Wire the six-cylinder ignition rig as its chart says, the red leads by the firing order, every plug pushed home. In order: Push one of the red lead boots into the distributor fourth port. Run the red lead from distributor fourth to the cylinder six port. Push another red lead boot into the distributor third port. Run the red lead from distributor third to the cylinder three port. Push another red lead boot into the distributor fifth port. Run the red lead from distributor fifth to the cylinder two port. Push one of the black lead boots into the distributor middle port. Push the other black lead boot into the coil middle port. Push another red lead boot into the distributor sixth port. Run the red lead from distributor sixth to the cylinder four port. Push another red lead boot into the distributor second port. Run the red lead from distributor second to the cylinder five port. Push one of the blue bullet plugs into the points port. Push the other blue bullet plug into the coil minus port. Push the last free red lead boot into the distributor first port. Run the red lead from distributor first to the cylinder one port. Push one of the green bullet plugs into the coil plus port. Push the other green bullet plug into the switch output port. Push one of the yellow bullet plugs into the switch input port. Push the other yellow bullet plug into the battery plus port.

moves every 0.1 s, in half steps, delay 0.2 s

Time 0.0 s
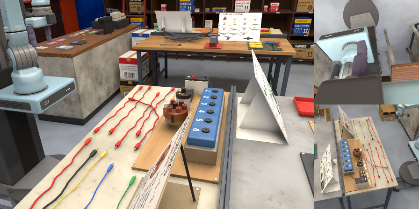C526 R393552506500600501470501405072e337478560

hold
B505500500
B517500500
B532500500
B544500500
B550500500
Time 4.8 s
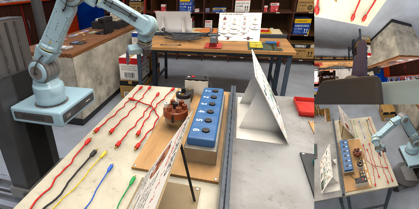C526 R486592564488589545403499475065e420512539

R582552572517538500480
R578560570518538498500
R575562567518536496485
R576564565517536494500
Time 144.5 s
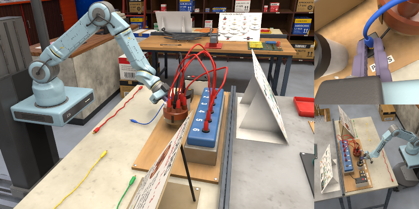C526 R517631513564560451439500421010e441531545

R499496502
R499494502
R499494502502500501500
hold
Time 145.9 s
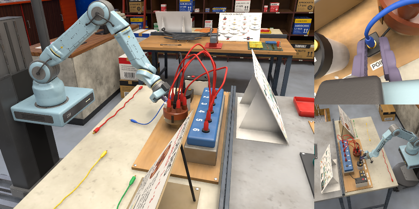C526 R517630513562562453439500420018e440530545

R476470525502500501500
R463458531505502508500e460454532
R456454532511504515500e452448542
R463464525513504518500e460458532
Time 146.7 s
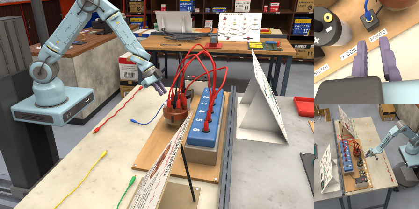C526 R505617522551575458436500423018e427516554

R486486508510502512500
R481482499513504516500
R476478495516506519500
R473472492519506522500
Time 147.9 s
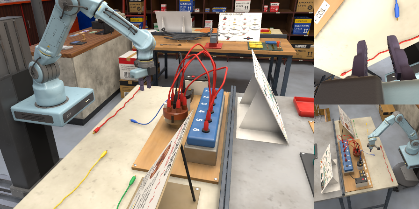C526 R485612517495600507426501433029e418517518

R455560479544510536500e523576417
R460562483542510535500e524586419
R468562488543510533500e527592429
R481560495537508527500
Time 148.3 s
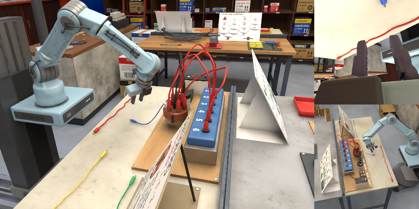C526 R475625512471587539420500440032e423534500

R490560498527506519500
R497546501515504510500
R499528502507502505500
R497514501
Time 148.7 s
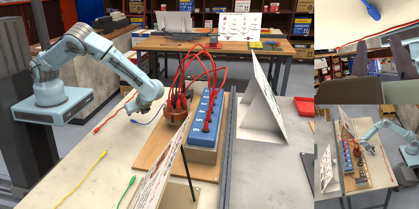C526 R472637512461571558417500444032e429550491

R500506500
hold
hold
R495510496500500500493
R492518493502500501500
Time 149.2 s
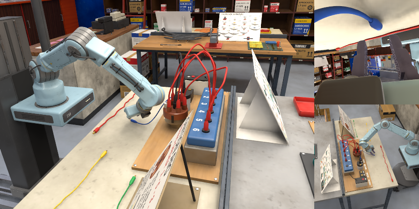C526 R472639512461571559417500444032e429551491

R494522493
R497522497
R498518499499502502500
R500510500
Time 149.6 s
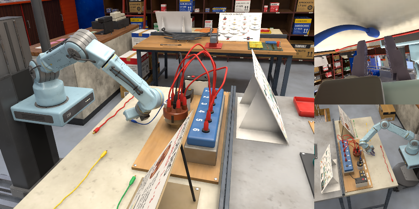C526 R471642511460570560417501444025e429554490

R500502500500500500500
hold
hold
R500500500500500500475
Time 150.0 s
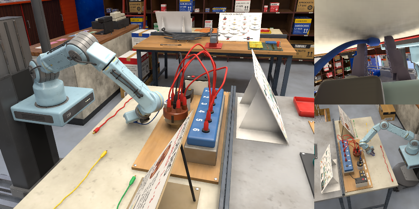C526 R471645511460570560417500445025e430555489

hold
hold
hold
hold
hold
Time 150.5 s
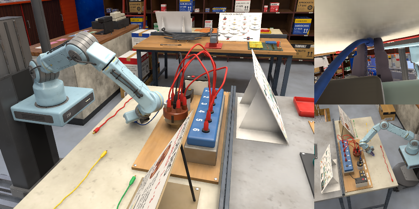C526 R471645511460570560417500445010e430555489

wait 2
R500492500498498499500
R501484498497496497500
R501470498492488493500
R499460497485478488500
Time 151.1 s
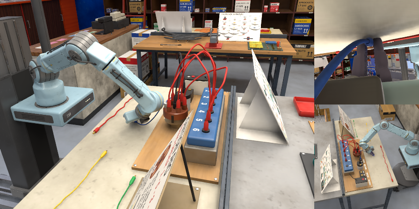C526 R471644510460570559417500444010e430553490

R503456503477468483500
R507460509474462477500
R513466522476460474500e488438544
R514472531478460473500
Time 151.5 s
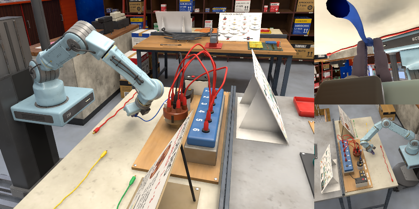C526 R471635511459582541429500429010e428541498

R518474537480460469500
R521474542482460468500
R521474542485460466500
R521474540487462467500
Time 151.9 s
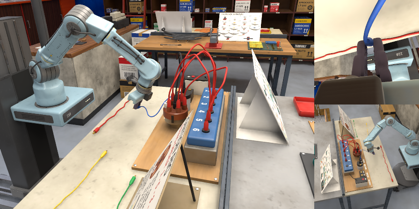C526 R475629518471594516455501411010e425529508

R521472542490460464500
R521474542493460463500
R522474545496460464500
R523472547498460465500
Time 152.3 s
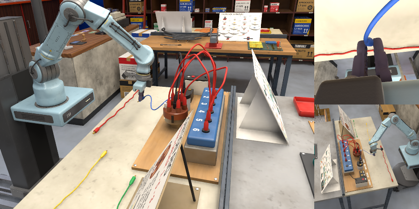C526 R479624527494600501484500401010e419519516

R524472545501460464500
R522472543505462463500e470484495
R528474534507462464500e474494477
R536476524509460465500
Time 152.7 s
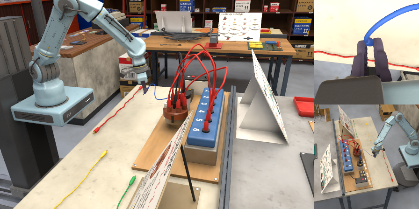C526 R484618536518598502511500401010e415514519

R546482513513460466500
R552484503516460468500
R555484497518460468500
R555484495520462469500
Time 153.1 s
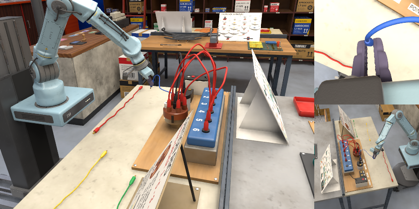C526 R493613542542588520544500410010e411519505

R555488489521466474500
R557492479518472481500
R557500468511484489500
R556508459507494494500
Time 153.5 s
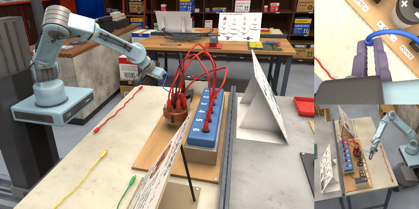C526 R505609540551574545566500425010e412542482

R555512457503498497500
R553512456
R546512464
R536512473
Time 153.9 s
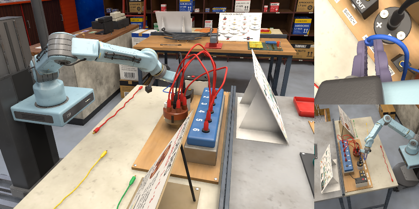C526 R517611532551570551571500429010e418556478

R524510481
R515506489
hold
hold
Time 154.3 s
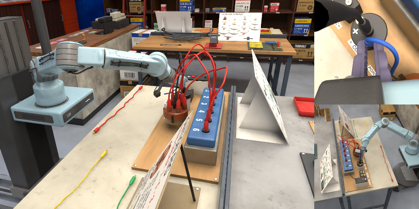C526 R524613526551570551570500429010e421561479

R500500500
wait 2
R501502496
R504504495
R503508497
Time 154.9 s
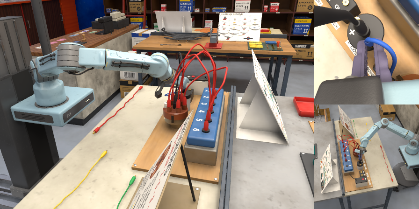C526 R525613526551570550570500429010e421561479

R500512500
R500516500
R500520500
R500526500
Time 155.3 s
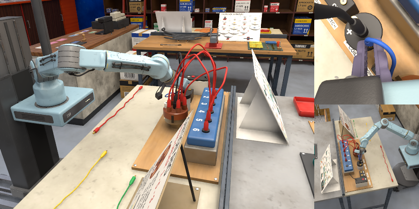C526 R525615525551569550570500429010e422563478

R500530500
R500528500e505518498
R500518500e504512500
R500508500e504504501
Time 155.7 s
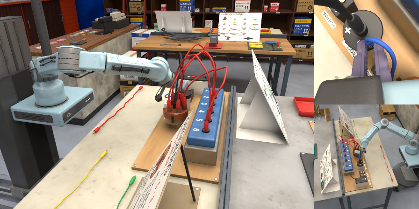C526 R525617526552569551570499429010e422565477

R500496500
R500494500
hold
hold
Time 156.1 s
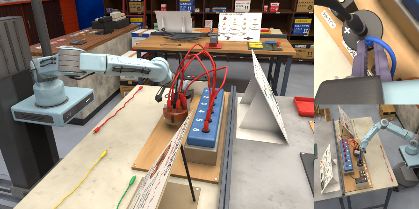C526 R525617526551570551570500429010e422565478

R500494500500500500510
R500494500500500500508
hold
hold
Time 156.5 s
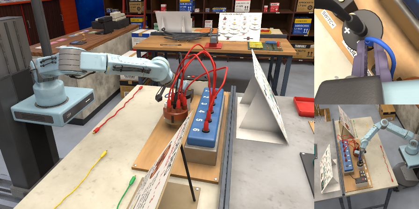C526 R525617526551570550570500429013e422564478

hold
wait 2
R498498499
R494496500
R484490496
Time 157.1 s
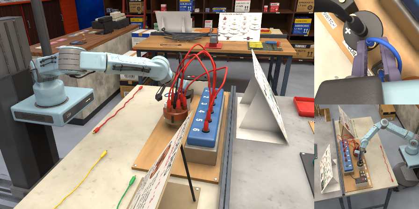C526 R525617526551570550570500429018e422564478

R475486493
R461480500
R450478513
R435478537
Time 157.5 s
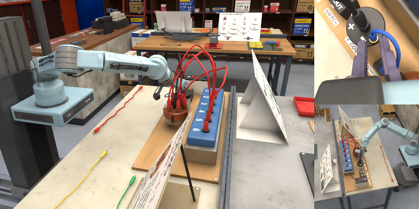C526 R521614525551570550570500429018e417560476

R419480551
R410478541493496506500
R404478522486494514500
R401480490476490523500
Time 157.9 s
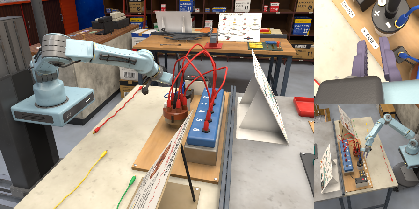C526 R505609533550571550571500429018e407546476

R397482461466486532500e443428526
R397486444461486535500e448430532
R397492438459484536500e455430541
R398508436457484535500e467436547
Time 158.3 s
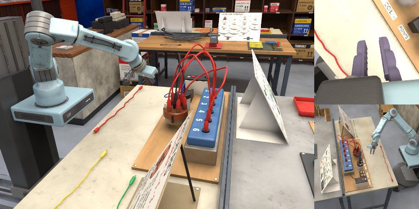C526 R486605530536585540575500434018e398533480

R399524434455484534500e476444551
R400532437454484532500e487452551
R401536435454484532505
R404536436453484529500
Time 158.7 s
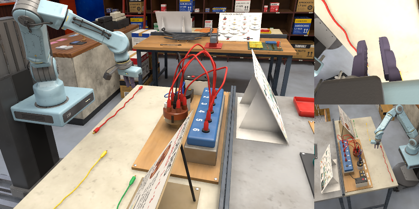C526 R461608515506599508583499444018e388517493

R404540436451484528512
R412546439451484527500e530490533
R421556443450484524500e549510516
R438562455451484522500e576532503
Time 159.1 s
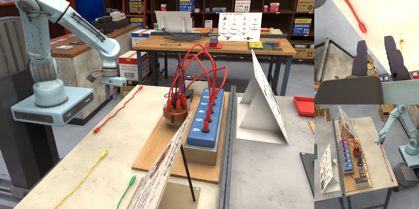C526 R439617501486595473589500454030e391511502

R457566467452484520500e598554494
R480562480462488516500
R495554492473492509500
R500542496483494504500
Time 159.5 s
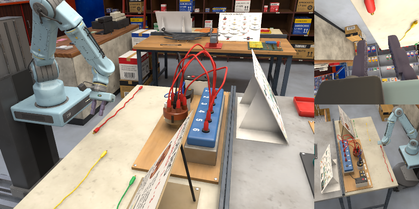C526 R427631492477577441594500465030e409521501

R503526499
R500512500
hold
hold
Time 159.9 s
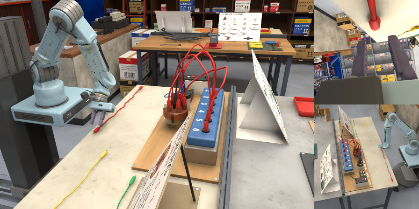C526 R426639491477570433595500468030e417528500

R506510496500502500493
R509520493502502501500
R507524494503502499500
R501522496
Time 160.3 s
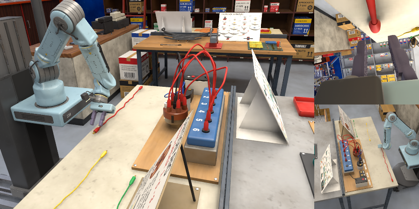C526 R427640491476570433594500467024e418530499

R501516498
R503510499
hold
hold
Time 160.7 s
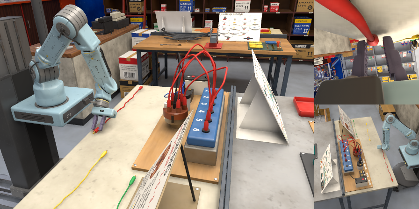C526 R428644490476571434594500466023e420533497

R499500502500500500477
hold
hold
hold
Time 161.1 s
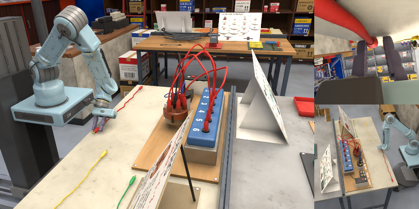C526 R428645490476571434594500466018e420533497

hold
hold
R500490500502502501500
R500478500505504498500e474478496
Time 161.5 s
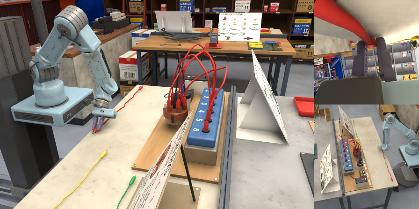C526 R428645490476571434594500466014e420533497

R506458502515510493500e445456494
R516442504525518490500e422440498
R537434505532526484500e413442497
R555434506537530480500e417458492
